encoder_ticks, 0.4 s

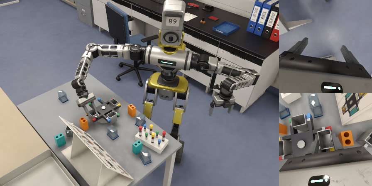R joints 82 83 -96 91 -57 56 -66, 448 -386 88, 31 52 -80, 86 -51 0, 40. L joints -6 82 21 128 -87 106 -116, 299 370 173, 0 0 -100, -46 89 0, 110. Torso joints 381. Base. Camera 1452 186 1202, -74 -20 -64, -27 96 2
2978,2994,957,3086,1405,2682,1298,40,1984,2981,2281,3503,1055,3259,727,110,381,0,0,2048

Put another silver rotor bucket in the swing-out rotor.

2961,2989,951,3079,1413,2663,1282,34,1985,2983,2279,3503,1056,3257,728,110,381,0,0,2048
